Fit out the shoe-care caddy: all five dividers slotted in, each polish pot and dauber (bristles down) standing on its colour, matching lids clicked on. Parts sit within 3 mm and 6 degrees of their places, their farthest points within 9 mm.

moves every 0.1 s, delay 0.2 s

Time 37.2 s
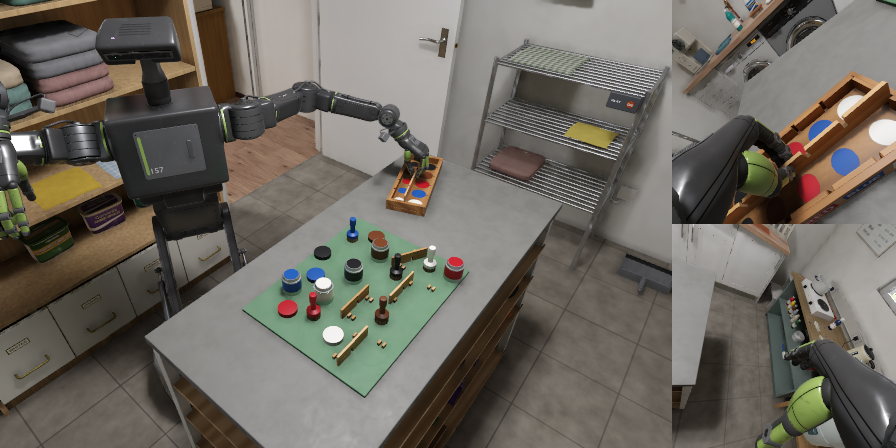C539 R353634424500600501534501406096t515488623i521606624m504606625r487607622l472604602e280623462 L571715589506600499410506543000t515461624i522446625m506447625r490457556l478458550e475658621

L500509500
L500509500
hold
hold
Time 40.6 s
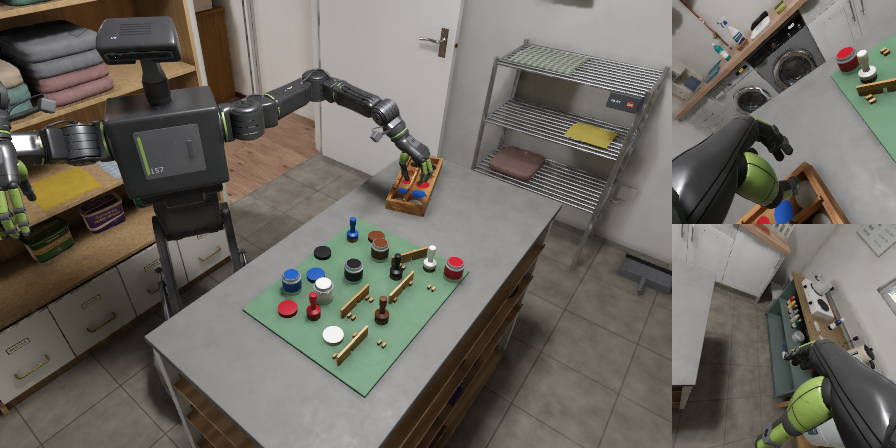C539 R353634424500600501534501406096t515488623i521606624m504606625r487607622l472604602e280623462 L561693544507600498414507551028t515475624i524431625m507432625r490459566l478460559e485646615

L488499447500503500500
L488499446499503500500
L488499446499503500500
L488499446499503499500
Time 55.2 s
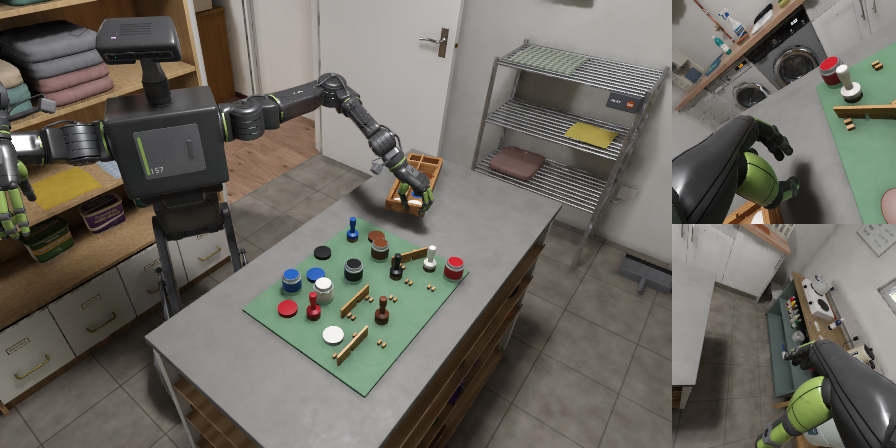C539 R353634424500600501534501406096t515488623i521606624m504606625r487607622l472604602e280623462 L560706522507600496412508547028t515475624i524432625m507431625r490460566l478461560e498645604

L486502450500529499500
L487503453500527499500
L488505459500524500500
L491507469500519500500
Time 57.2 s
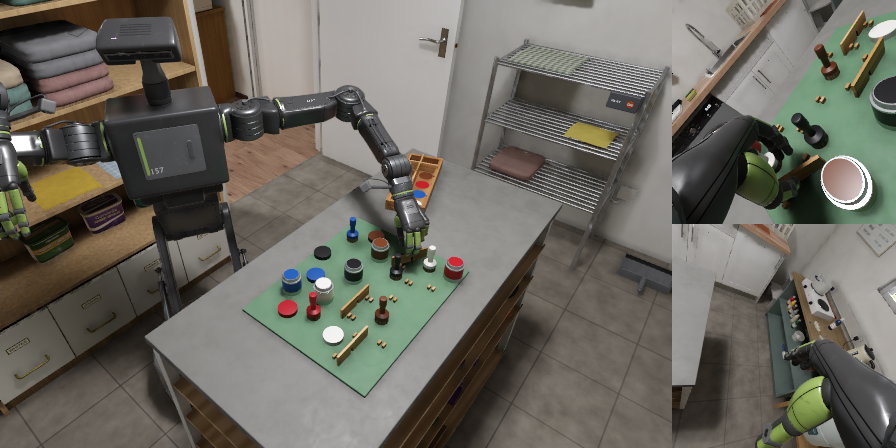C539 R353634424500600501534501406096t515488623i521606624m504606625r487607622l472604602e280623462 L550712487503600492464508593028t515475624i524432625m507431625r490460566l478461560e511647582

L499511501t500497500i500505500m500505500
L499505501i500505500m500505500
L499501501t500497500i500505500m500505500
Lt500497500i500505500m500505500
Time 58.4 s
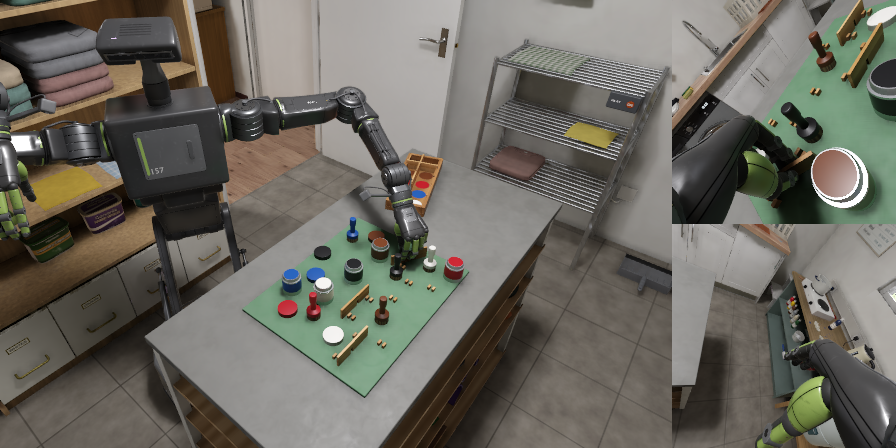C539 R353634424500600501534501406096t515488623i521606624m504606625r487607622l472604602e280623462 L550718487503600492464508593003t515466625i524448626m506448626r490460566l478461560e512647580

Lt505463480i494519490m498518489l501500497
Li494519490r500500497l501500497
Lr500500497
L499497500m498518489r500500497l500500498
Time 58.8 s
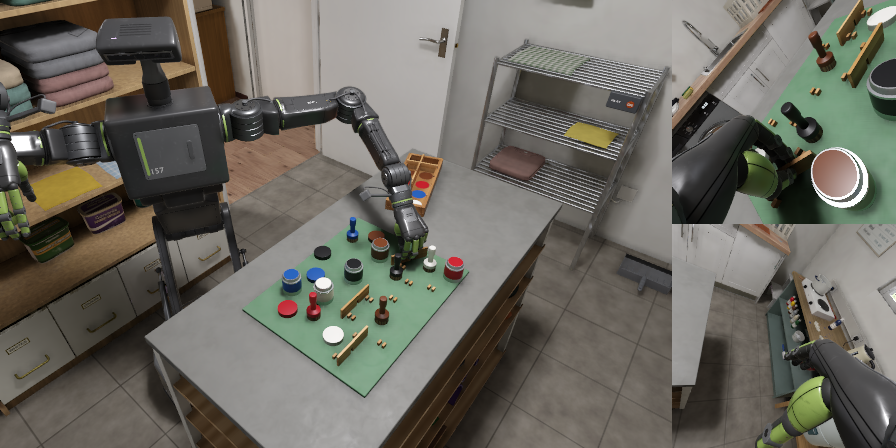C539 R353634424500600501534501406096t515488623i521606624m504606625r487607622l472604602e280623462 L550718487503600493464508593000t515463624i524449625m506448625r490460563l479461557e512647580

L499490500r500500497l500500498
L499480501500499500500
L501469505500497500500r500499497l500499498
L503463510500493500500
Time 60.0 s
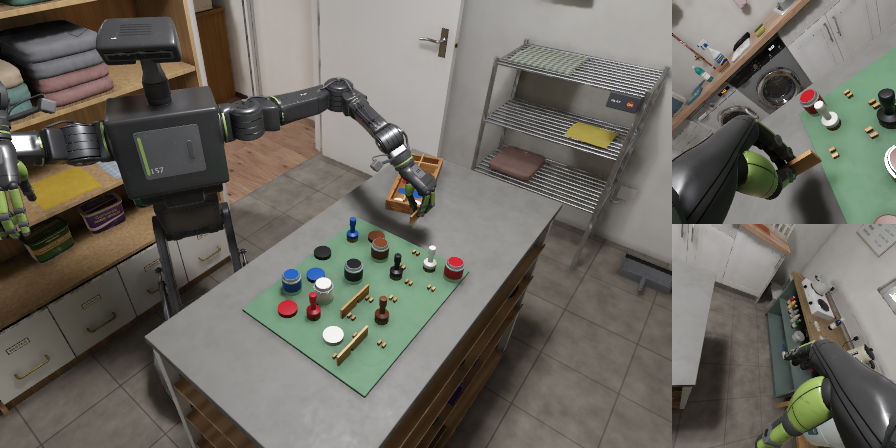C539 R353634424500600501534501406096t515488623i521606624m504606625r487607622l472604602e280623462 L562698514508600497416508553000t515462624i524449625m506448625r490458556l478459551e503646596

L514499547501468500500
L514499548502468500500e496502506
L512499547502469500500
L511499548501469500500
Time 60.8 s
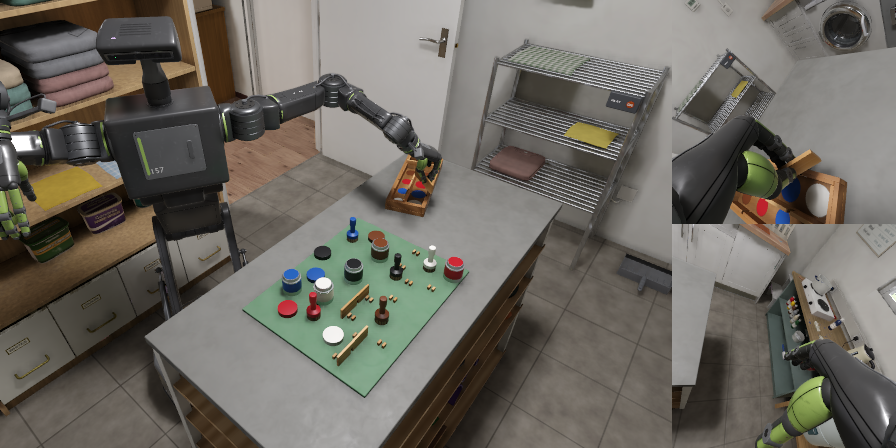C539 R353634424500600501534501406096t515488623i521606624m504606625r487607622l472604602e280623462 L574698556505600507408508461000t515462624i523449626m506448625r490457556l478458551e498645603

L506502549501468501500
L505504548501469501500
L504507544501472500500
L502509538501476500500
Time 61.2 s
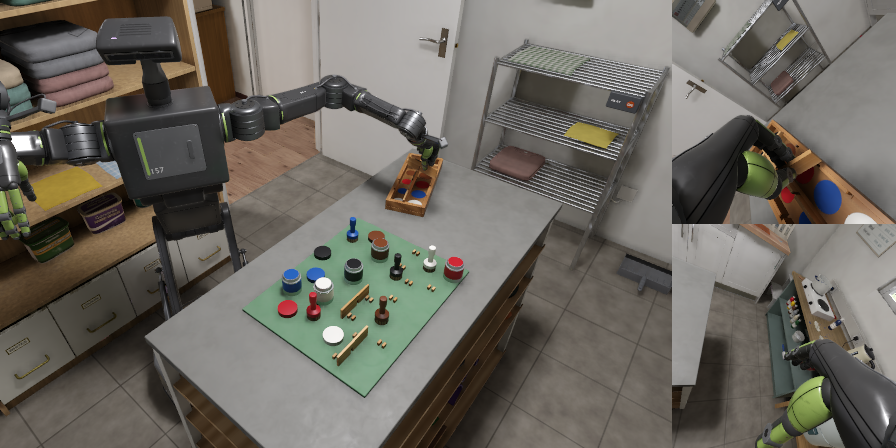C539 R353634424500600501534501406096t515488623i521606624m504606625r487607622l472604602e280623462 L578699578499600509436507423000t515462624i523449626m506448625r490457556l478458551e500645601

L500511528501482500500
L500512517501489500500
L500509508500495500500
L500505503500498500500
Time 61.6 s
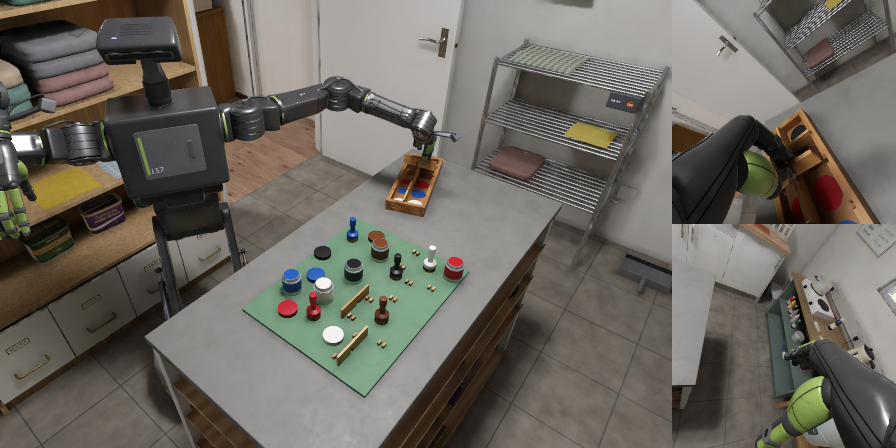C539 R353634424500600501534501406096t515488623i521606624m504606625r487607622l472604602e280623462 L579704593496599509464507407000t515462624i523449626m506448625r490457556l478458551e502646598

L499502500
hold
hold
hold
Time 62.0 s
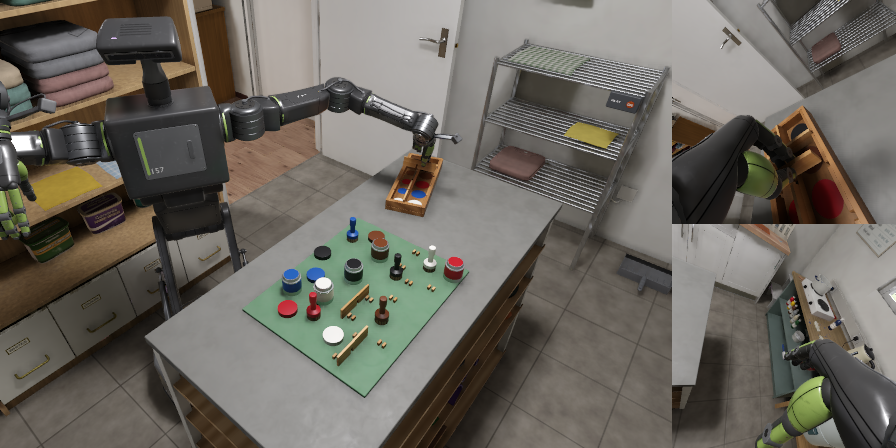C539 R353634424500600501534501406096t515488623i521606624m504606625r487607622l472604602e280623462 L579707595495599509467507406000t515462624i523449626m506448625r490457556l478458551e503646597

L499500498502502499500
L498503497503503499500
L498506498502502499500
L499507499
L500506499
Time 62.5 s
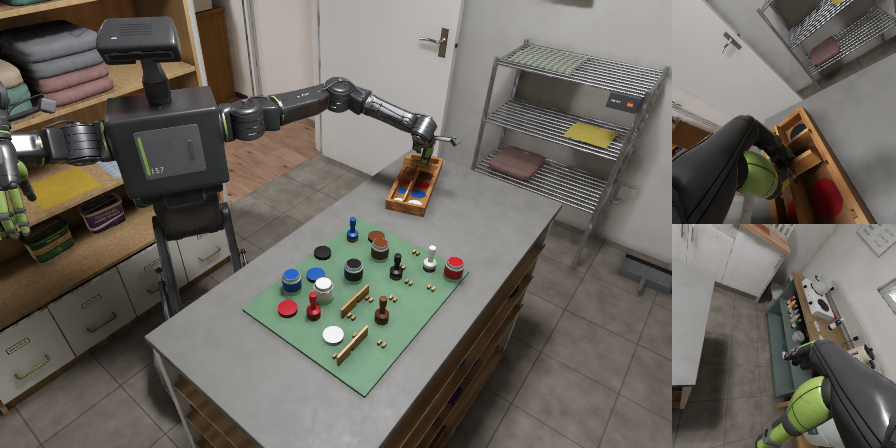C539 R353634424500600501534501406096t515488623i521606624m504606625r487607622l472604602e280623462 L579708594496599512465510407000t515462624i523449626m506448625r490457556l478458551e503646597

L500505499
L501503499
L502502499
L501502499499500497500
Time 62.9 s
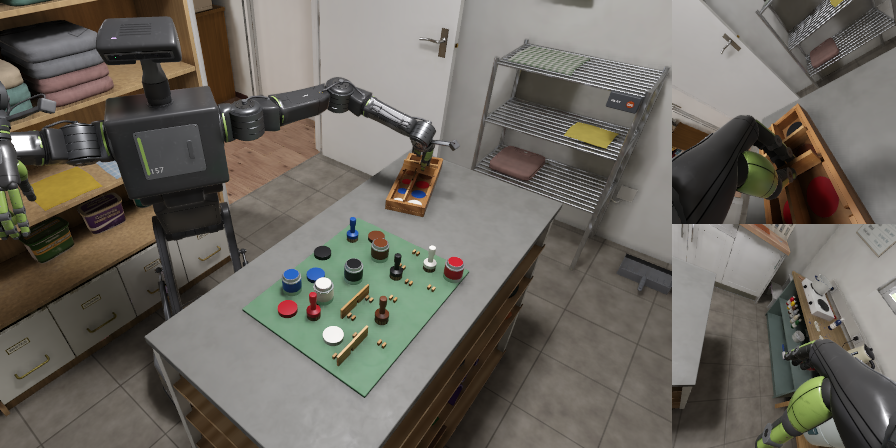C539 R353634424500600501534501406096t515488623i521606624m504606625r487607622l472604602e280623462 L579711594497599512465510407000t515462624i523449626m506448625r490457556l478458551e503646596

L499503500498500493500t506465482
L497503501498500493500
L497503500498500496500
L498502500499500498500
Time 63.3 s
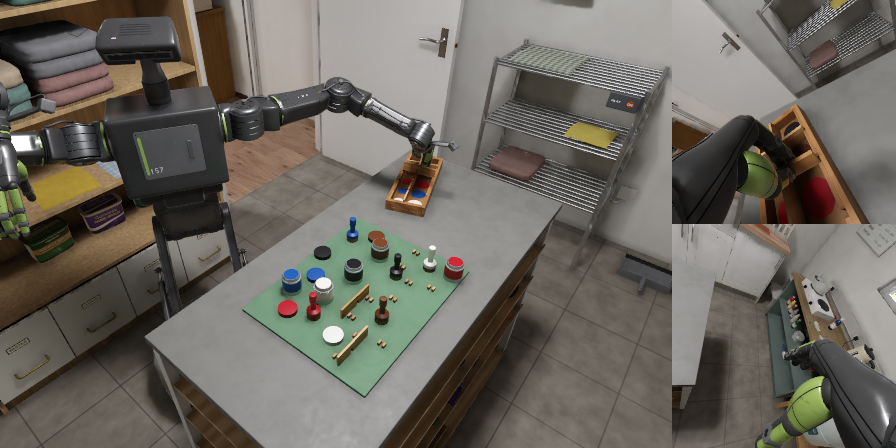C539 R353634424500600501534501406096t515488623i521606624m504606625r487607622l472604602e280623462 L579712594501599511465511407000t515463624i523449626m506449625r490457556l478458551e503646597

L499500500
hold
hold
L498501500499500499500
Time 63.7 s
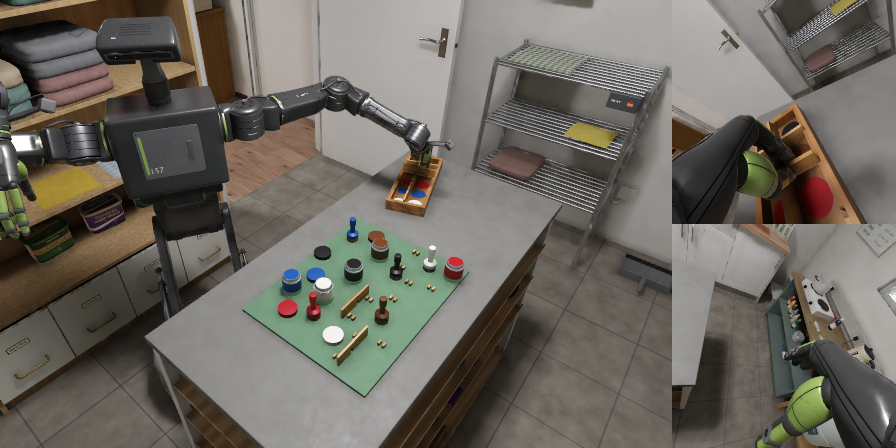C539 R353634424500600501534501406096t515488623i521606624m504606625r487607622l472604602e280623462 L579713594505599509466511407000t515463624i523449626m506449625r490457556l478458551e501646599

L498503500499499498500
L497505501498499497500
L497506501
L498506501
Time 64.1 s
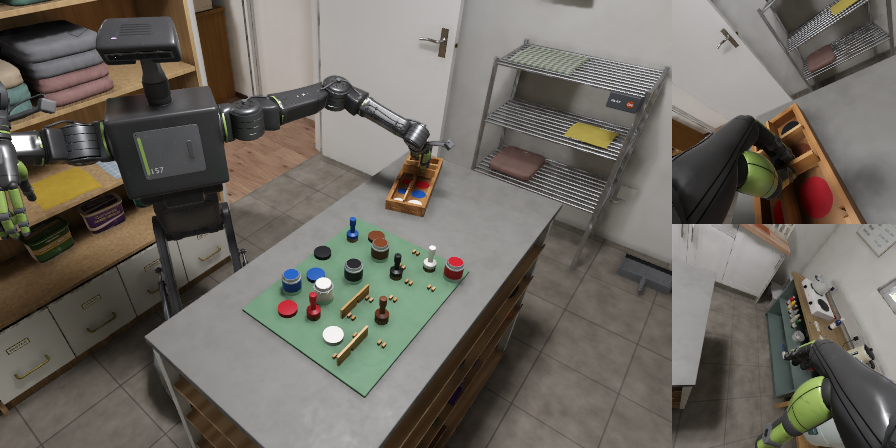C539 R353634424500600501534501406096t515488623i521606624m504606625r487607622l472604602e280623462 L579714594506599509466510406000t515463624i523449626m506449625r490457556l478458551e501646600

L498506500
L499506500
L499506500501500501500
L499506500
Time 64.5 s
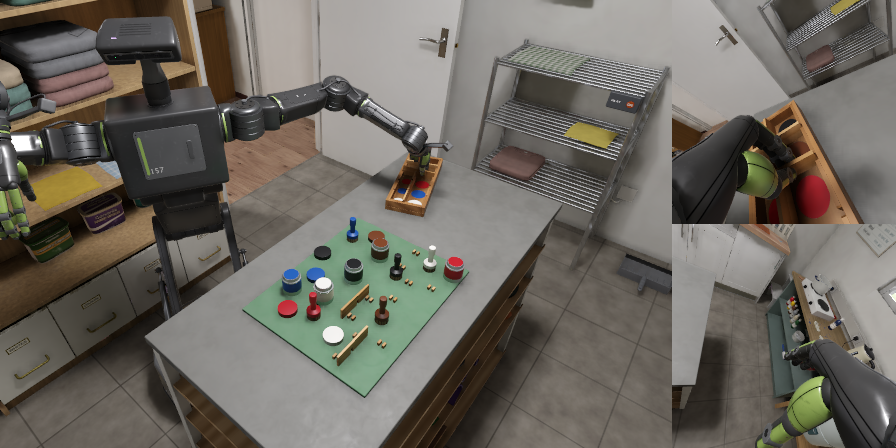C539 R353634424500600501534501406096t515488623i521606624m504606625r487607622l472604602e280623462 L579716594508599507467509406000t515462624i523449626m506448625r490457556l478458551e501646600

L499507500500500501500
L500507500500500501500
L500507500
hold
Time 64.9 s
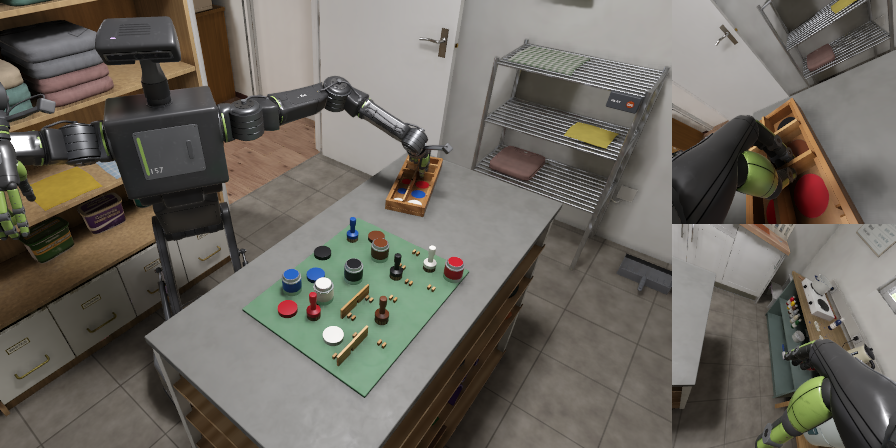C539 R353634424500600501534501406096t515488623i521606624m504606625r487607622l472604602e280623462 L579717594507599508467510406000t515462624i523449626m506448625r490457556l478458551e501647599

L500507500
hold
Lt504473489i496516493m499514492
L500503500t501491497i499506498m499505498
L499500500t500501500i500499500m500499500e499503501
L499499499t500503500i500496500m501497500e500503501
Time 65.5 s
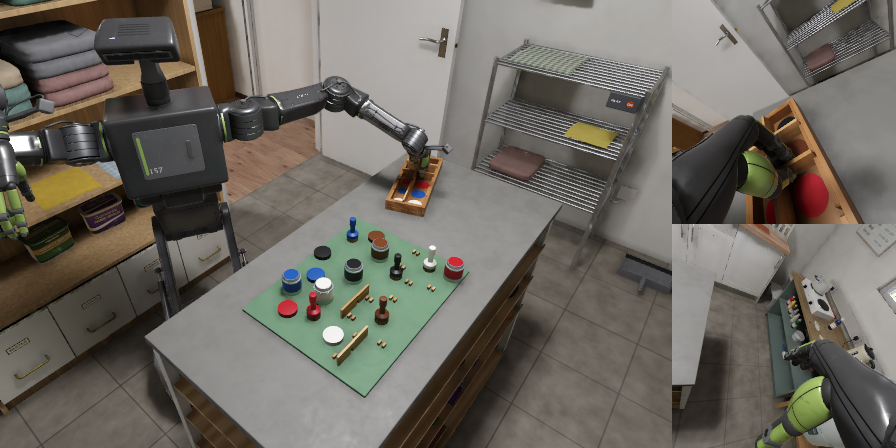C539 R352634424500600501534501406096t515488623i521606624m504606625r487607622l472604602e280623462 L579717594507599508467510406000t515463624i523449626m505448625r490457556l478458551e502647599

L499497499t500504500i500494500m501495500e499501501
L499491499t500514499i500483499m501484499r500502504l500502504
L498484498t500512500i500484500m501485500r500501504l500501503
L495474493500502500500t500507500i500490499m500490500r500502507l501502506
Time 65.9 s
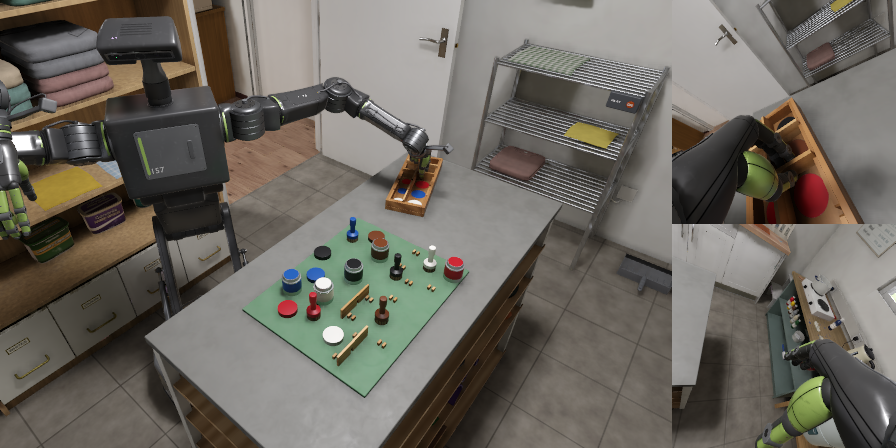C539 R353634424500600501534501406096t515488623i521606624m504606625r487607622l472604602e280623462 L579717594506599508467510406008t515467624i523444626m506444625r490457556l478458551e501647599

L492467485500506500500t500500501i500497500l501500503
L486472471500511500500r500500504l500500503
L481483459500515501500t500499500r500500502l500500502
L479491453500517501500r500500502
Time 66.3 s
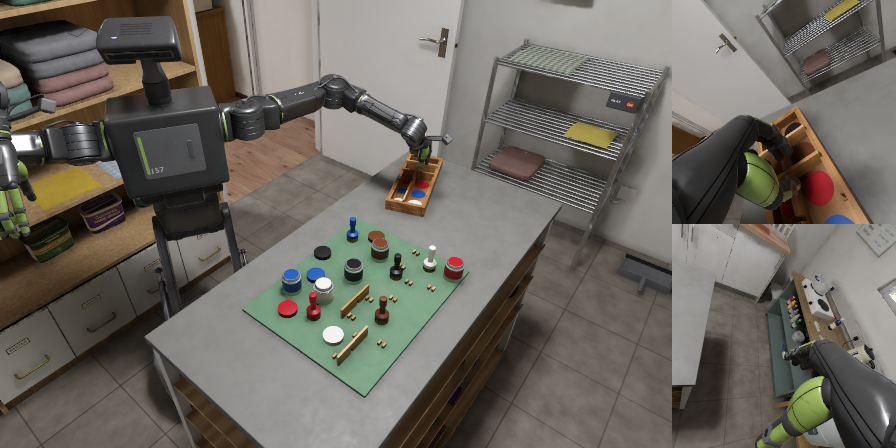C539 R353634424500600501534501406096t515488623i521606624m504606625r487607622l472604602e280623462 L576706589507599507461509408030t515476624i524431625m506431625r490460563l479460557e499646602

L478496452500517500500e499503502
L478499452500517500500r500500502l501500501
L478499452500518500500
L478499452500518501500
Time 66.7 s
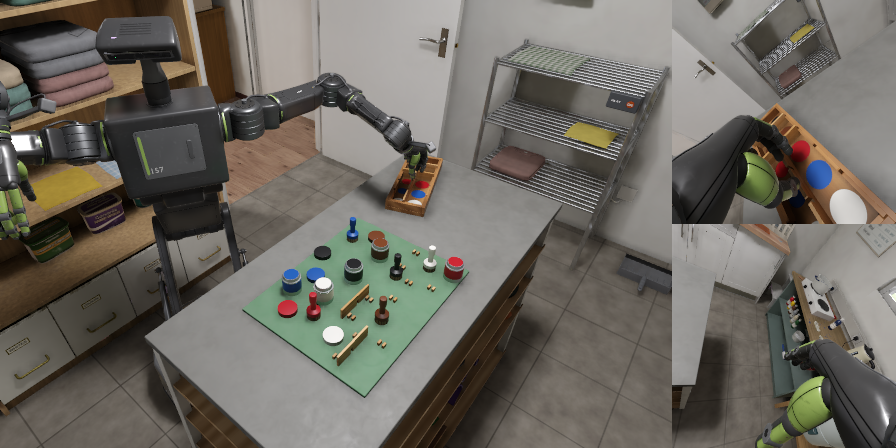C539 R353634424500600501534501406096t515488623i521606624m504606625r487607622l472604602e280623462 L567703569509599506439510421029t515475624i524431625m506432625r490459565l478460558e497645604

L478499452499517501500l500501501
L478499452499517501500
L479499452500518500500
L479499452500518500500
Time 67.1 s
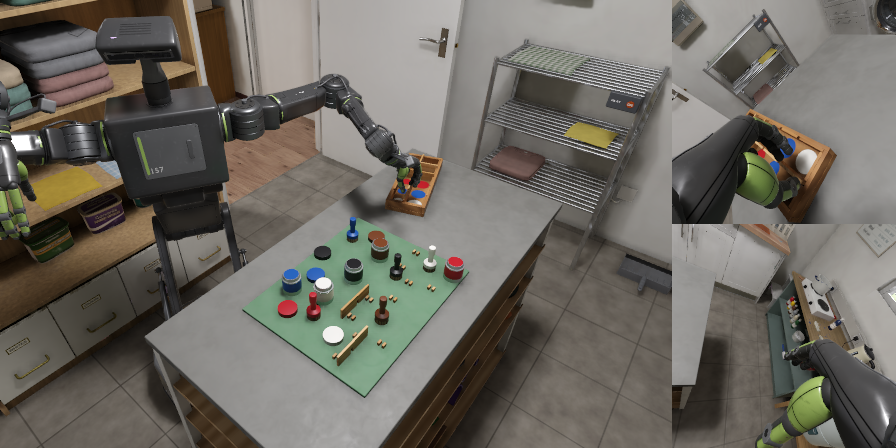C539 R353634424500600501534501406096t515488623i521606624m504606625r487607622l472604602e280623462 L558703548509600503420509440029t515475624i524431625m506432625r490459566l479461560e500645601

L478500453500517501500
L478499453500517501500
L479499452500518500500
L479499452500518500500
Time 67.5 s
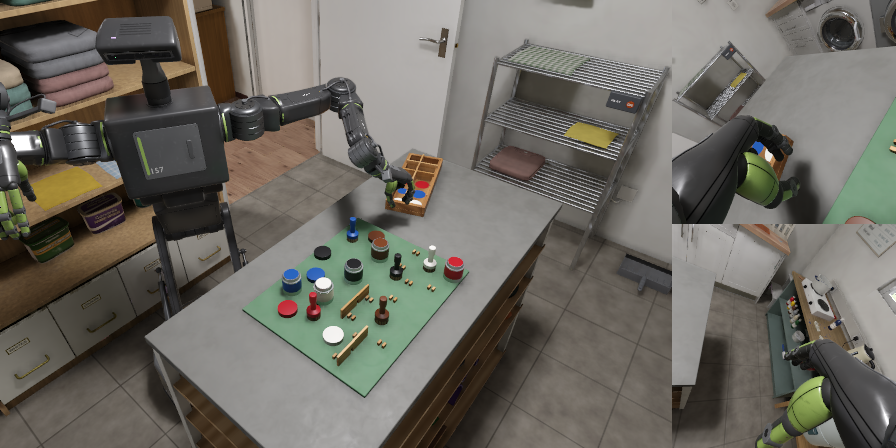C539 R353634424500600501534501406096t515488623i521606624m504606625r487607622l472604602e280623462 L548703527509600501407509463029t515475624i524431625m506432625r490459566l479461560e505645594

L478499453500518500500
L478499453500518500500
L478499453500517500500
L478499453500517501500
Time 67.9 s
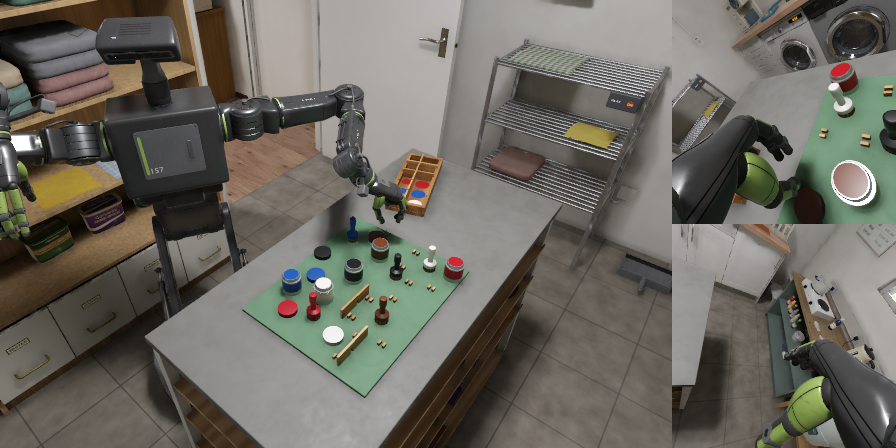C539 R353634424500600501534501406096t515488623i521606624m504606625r487607622l472604602e280623462 L539703506509600499401509490029t515475624i524431625m506432625r490459566l479461560e511646582

L478499453500518501500
L479499453500518500500
L479499453500517500500
Re500501500 L478500453500517500500e504500465
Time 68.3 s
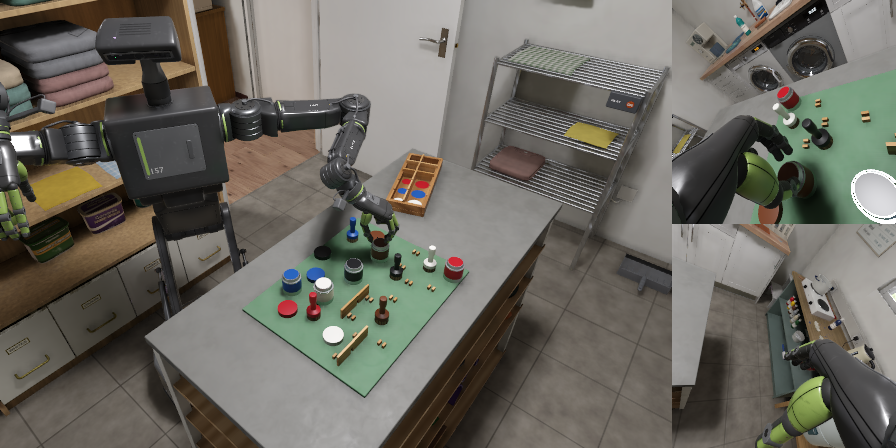C539 R353634424500600501534501406096t515488623i521606624m504606625r487607622l472604602e280623462 L529703485508600498402508516029t515475624i524431625m506432625r490459566l479461560e515648568

L478501453499518500500
L479502454499518500500
L479504455500517500500
L481507458500515500500
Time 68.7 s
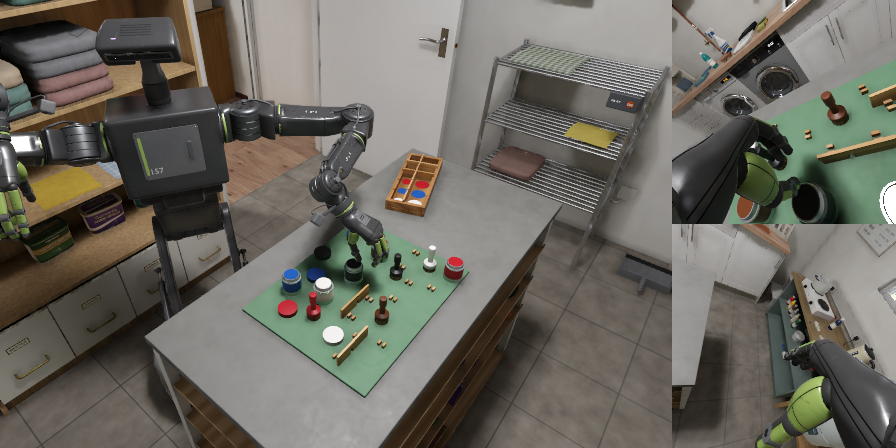C539 R353634423500600501534501406096t515488623i521606624m504606625r487607622l472604602e280623462 L520703464507600496410508542029t515475624i524431625m506432625r490459566l479461560e517648552

L483510464500513500500
L488512475500510499500
L492512485499507499500
L496509493499503500500
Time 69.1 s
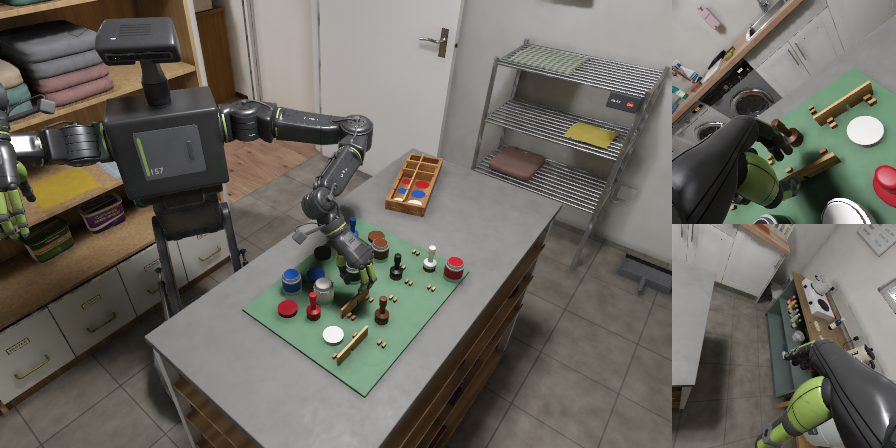C539 R353634423500600501534501406096t515488623i521606624m504606625r487607622l472604602e280623462 L512707447506600496421508561029t515475624i524431625m506432625r490459566l479461560e515650538

L499506499
L500502501
Le500497499
hold
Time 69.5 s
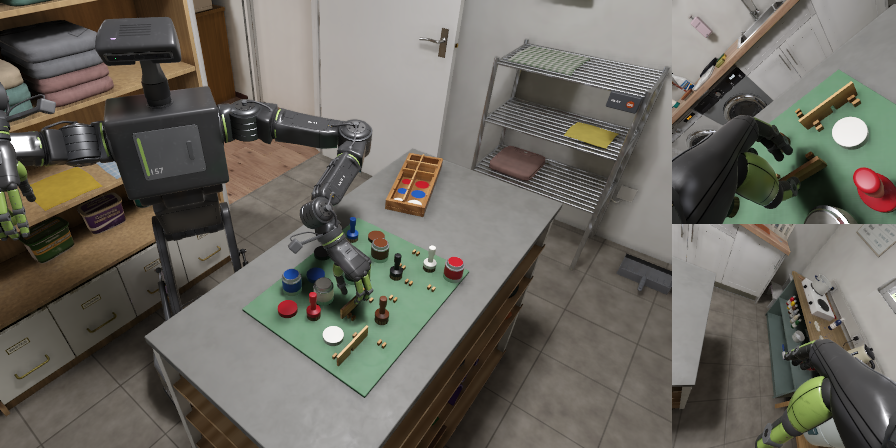C539 R353634424500600501534501406096t515488623i521606624m504606625r487607622l472604602e280623462 L510712444507600495423508564029t515475624i524431625m506432625r490459566l479461560e514652534

hold
L499500501
hold
hold
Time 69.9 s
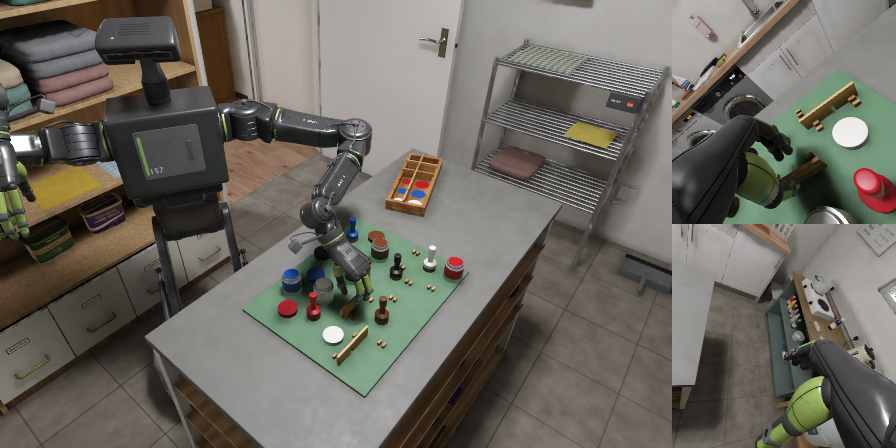C539 R353634423500600501534501406096t515488623i521606624m504606625r487607622l472604602e280623462 L510711443507600495423509564029t515475624i524431625m506432625r490459566l479461560e514652534

L500500502
hold
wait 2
L500506501t500495500i500505500m500504500
L500513501
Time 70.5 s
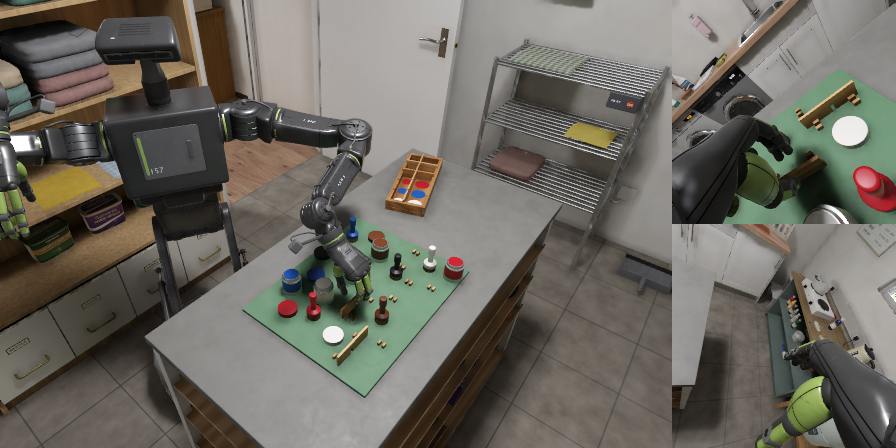C539 R353634423500600501534501406096t515488623i521606624m504606625r487607622l472604602e280623462 L510712444507600495423508564029t515475624i524431625m506432625r490459566l479461560e515652534

L500515501i500505500m500504500
L500511501t500496500i500505500m500504500
L500505501t500497500i500505500m500504500
Lt500496500i500505500m500504500
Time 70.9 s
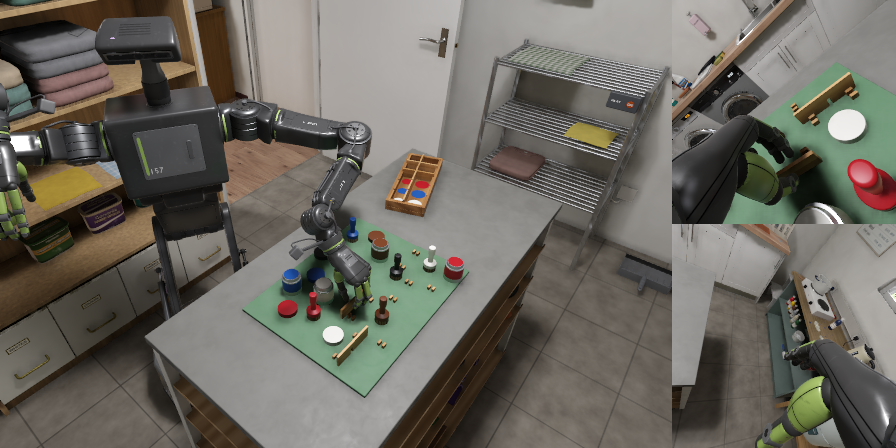C539 R353634423500600501534501406096t515488623i521606624m504606625r487607622l472604602e280623462 L511717444506600495423508564020t515470624i524436625m506436625r490459566l479461560e514654534

L499499501t500496500i500505500m500504500
Lt500496500i500505500m500504500
Lt500496500i500506500m500504500
L500499501t500496500i500506500m500505500
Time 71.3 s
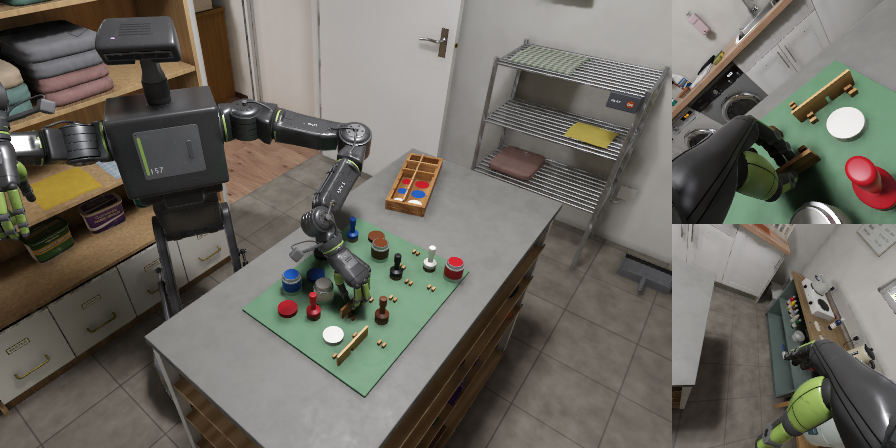C539 R353634424500600501534501406096t515488623i521606624m504606625r487607622l472604602e280623462 L510718444507600495423508564010t515466624i524442626m506441625r490459566l479461560e514654534

Lt499496500i500505500m500505500
Lt500501500i500501499m500505500
Lt500498499i499504499m500500499
Lt502483494i498509497m500505497r500500498l500499498
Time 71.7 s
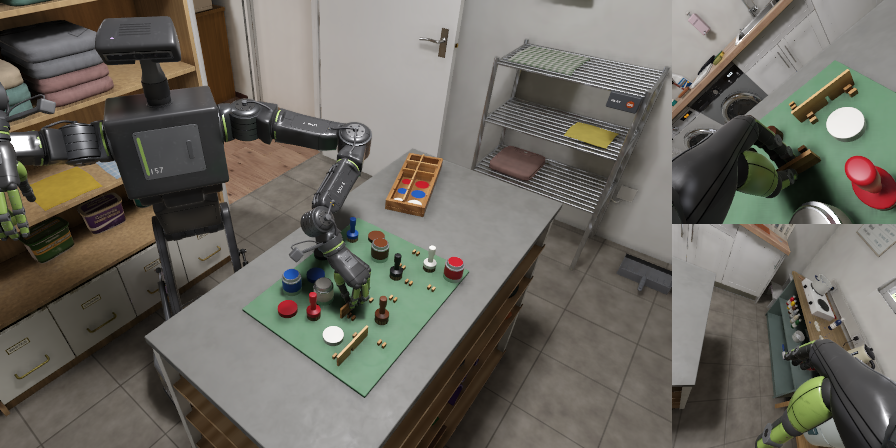C539 R353634423500600501534501406096t515488623i521606624m504606625r487607622l472604602e280623462 L510718444507600495423509564003t515464625i524447627m506446626r490459566l479461560e514654534

Lt504468486i496515494m499511493r500500497l501500497
Lt505461479i494520490m499517490
Lt505463480r500500497l501499497
Li494520490m499518490r500500497l501500497
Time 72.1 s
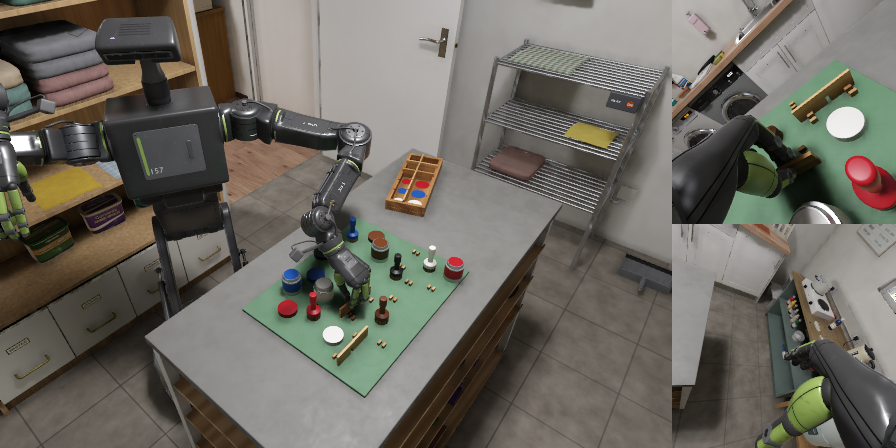C539 R353634423500600501534501406096t515488623i521606624m504606625r487607622l472604602e280623462 L511718444507600495423508564000t515462624i524448626m506446625r490459564l479461558e514654534

hold
Lr500500497l500500498
L500498501
Lr500500497l500500498
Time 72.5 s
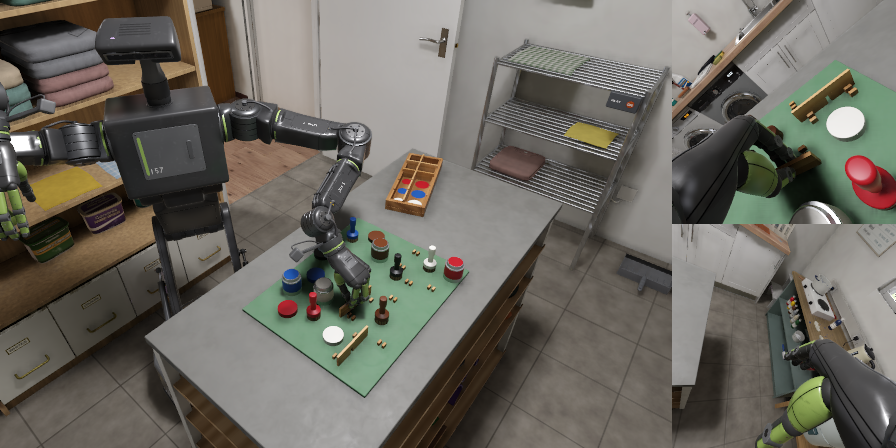C539 R353634423500600501534501406096t515488623i521606624m504606625r487607622l472604602e280623462 L511718444507600495423508564000t515461624i524449626m506446625r490460561l479461555e514654534

hold
Lt506464480i494520490r500499498l500499498
hold
hold
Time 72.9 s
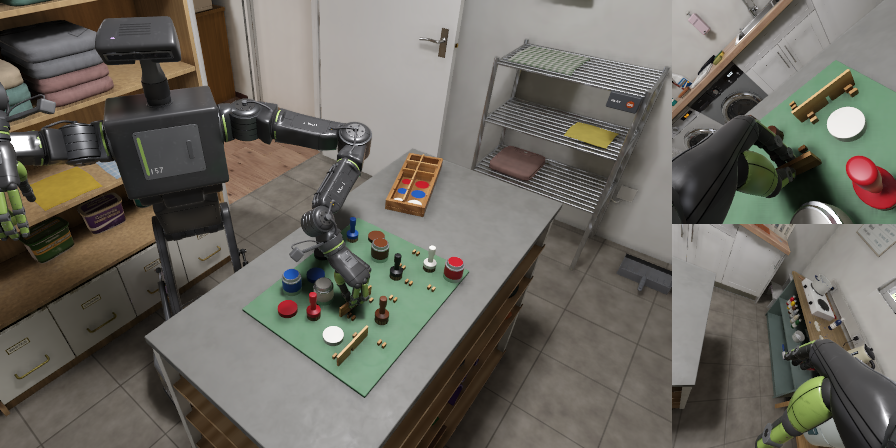C539 R353634423500600501534501406096t515488623i521606624m504606625r487607622l472604602e280623462 L511718444507600495423508564000t515461624i524449626m506446625r490460558l479461553e514654534

L500489500r499499499l500499499
L500479501
L501467502
L504460503500498501500t507464480m498518489r500499499l500499500e502484504
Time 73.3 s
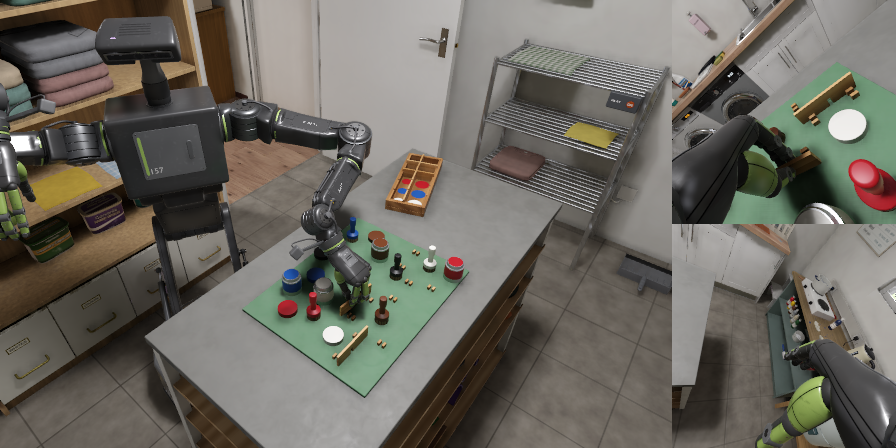C539 R353634423500600501534501406096t515488623i521606624m504606625r487607622l472604602e280623462 L511715444507600495423509564000t515461624i524448626m506446625r490458557l478459551e514654534

L513457507500495501500
L524460513501491500500
L534469519501486499500
L540480524500484499500
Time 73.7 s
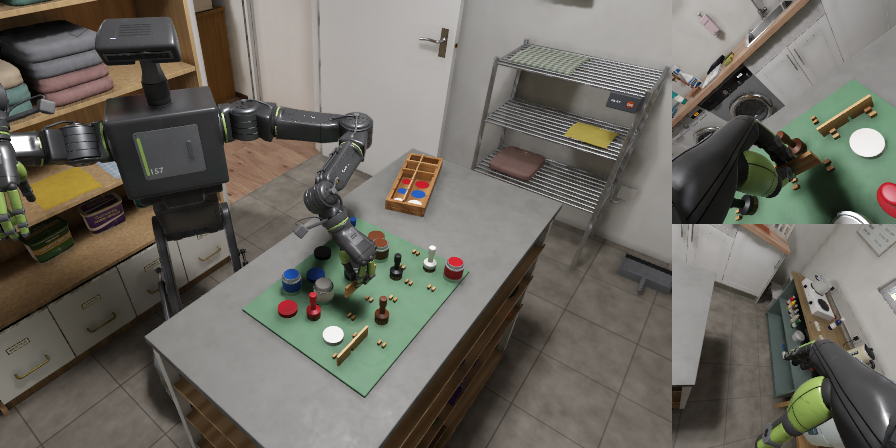C539 R353634423500600501534501406096t515488623i521606624m504606625r487607622l472604602e280623462 L515699446506600495420508559000t515461624i524448626m507446625r490458556l478458551e515648537

L542491528500483499500
L543496530501482499500
L542499531501481499500
Re500500500 L540499533501481499500e501497513
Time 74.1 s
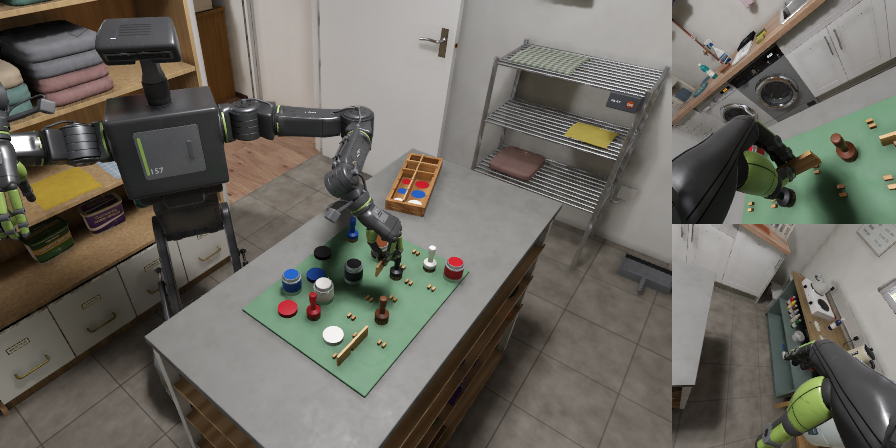C539 R353634424500600501534501406096t515488623i521606624m504606625r487607622l472604602e280623462 L533692456508600497408509538000t515461624i524448626m507446625r490457556l478458551e516646544

L538499535501482499500
L537498537501482499500
L535499538501482499500
L533499540501482499500
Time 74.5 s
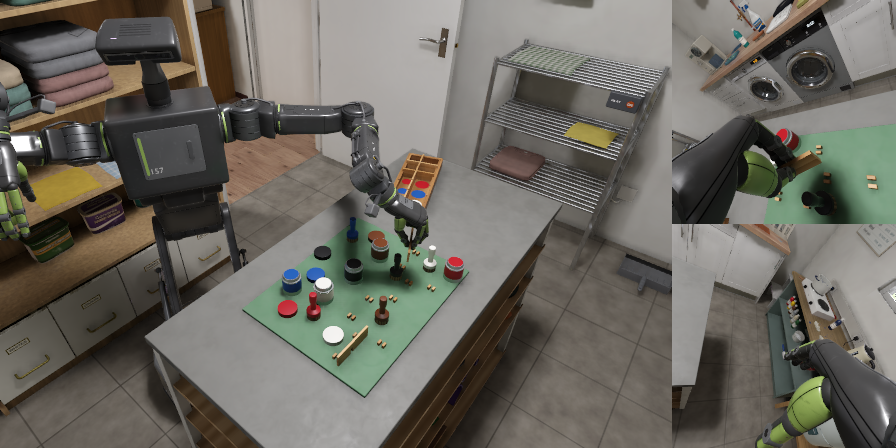C539 R353634423500600501534501406096t515488623i521606624m504606625r487607622l472604602e280623462 L551692471509600501401509511000t515461624i524448626m507446625r490457556l478458551e517645550

L530499542501482500500
L527498544501481500500
L524498546501481499500
L522499547501482499500
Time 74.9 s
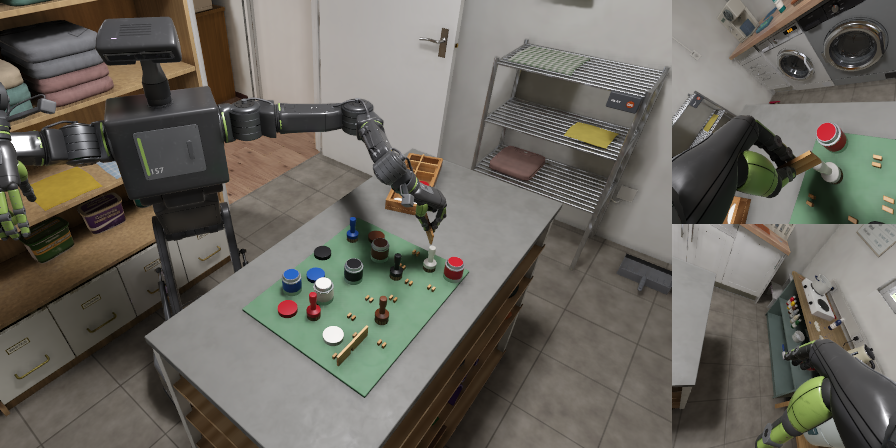C539 R353634424500600501534501406096t515488623i521606624m504606625r487607622l472604602e280623462 L565692489508600505402509484000t515461624i524448626m507446625r490457556l478458551e517646557

L518499549501482500500
L515498549501482500500
L512498550501482499500
L509499551501482499500
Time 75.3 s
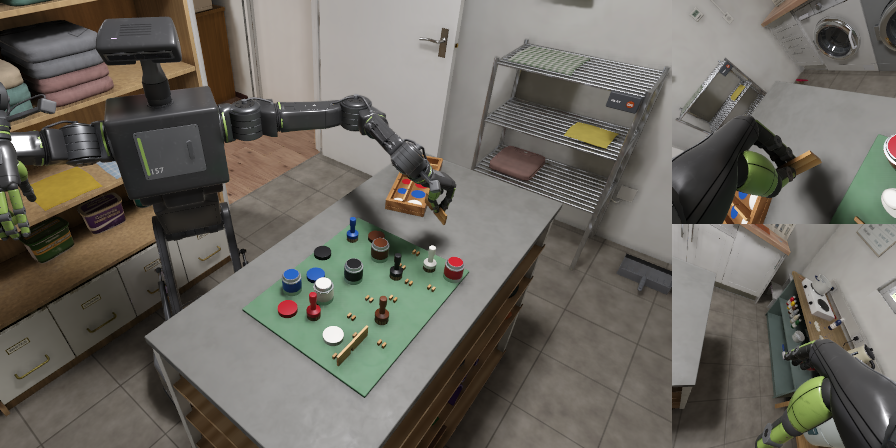C539 R353634424500600501534501406096t515488623i521606624m504606625r487607622l472604602e280623462 L575692509506599508410509457000t515461624i524448626m507446625r490457556l478458551e516646564

L506499552501482500500
L504498553502482501500
L501498552501482500500
L498499552501482500500
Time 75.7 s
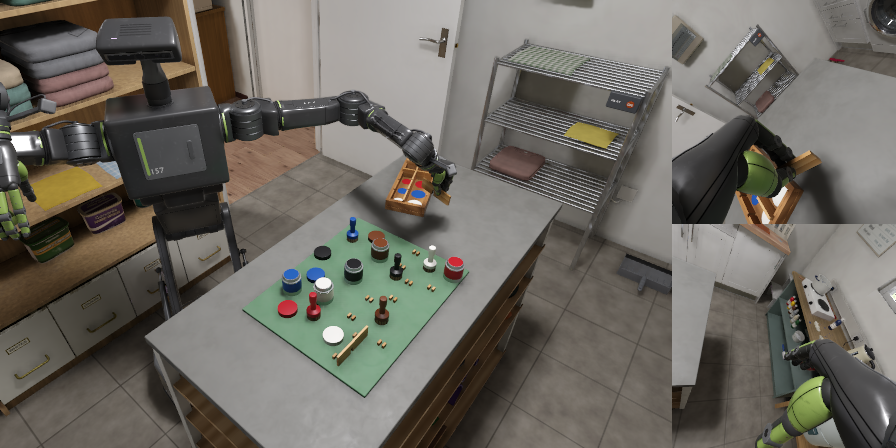C539 R353634424500600501534501406096t515488623i521606624m504606625r487607622l472604602e280623462 L579692532504599511425510435000t515461624i524448626m507446625r490457556l478458551e514646573

L495501552501481500500
Re500500500 L493503551501481500500e492504519
L492507550501482501500
L491511548501483501500
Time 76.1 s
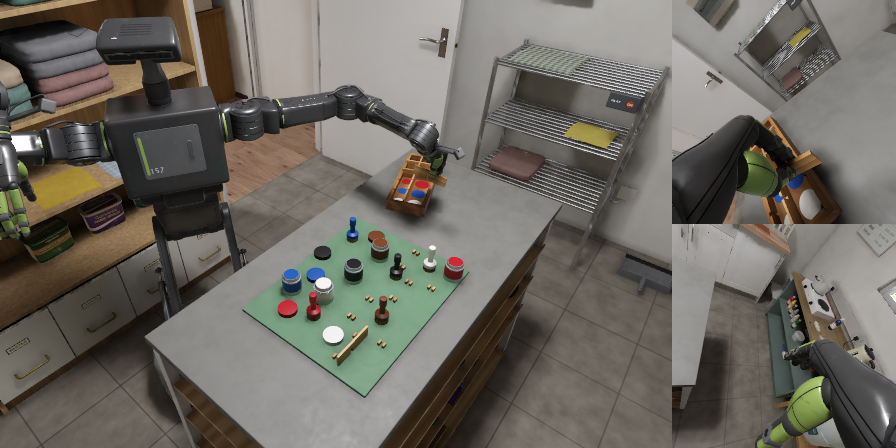C539 R353634424500600501534501406096t515488623i521606624m504606625r487607622l472604602e280623462 L579693555500599513446511416000t515461624i524448626m507446625r490457556l478458551e511646582

L490516543501485500500
L491520534501488500500
L493520522501492500500
L496518511500496500500
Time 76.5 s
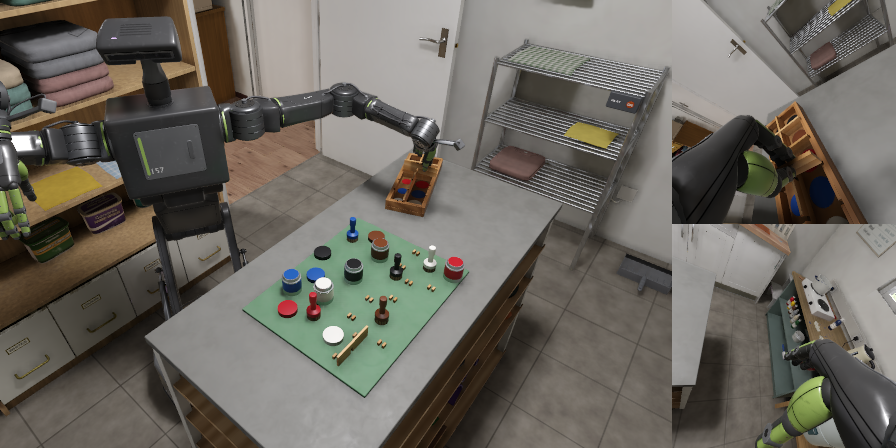C539 R353634424500600501534501406096t515488623i521606624m504606625r487607622l472604602e280623462 L575699574496599513468512406000t515461624i524448626m507446625r490457556l478458551e507647589

L498512504
L499506501
hold
L499499499
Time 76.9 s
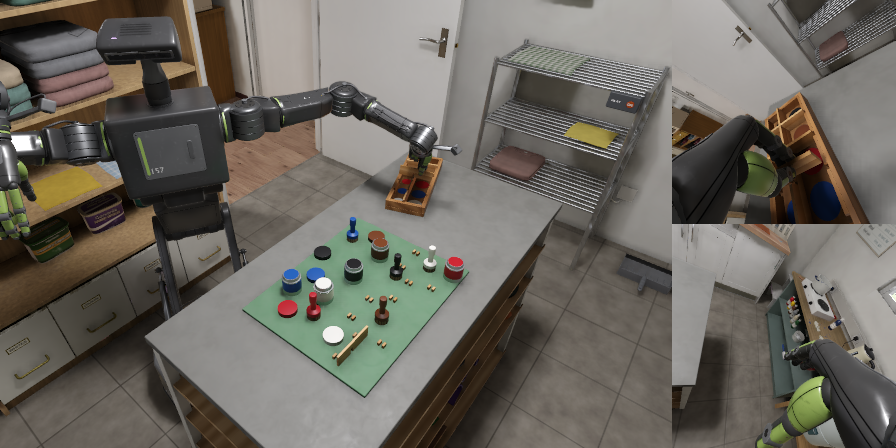C539 R353634424500600501534501406096t515488623i521606624m504606625r487607622l472604602e280623462 L574707579495599513473512404000t515461624i524448626m507446625r490457556l478458551e506647591

L499499499
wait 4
L499498499
hold
hold
hold
L497500499501500500500
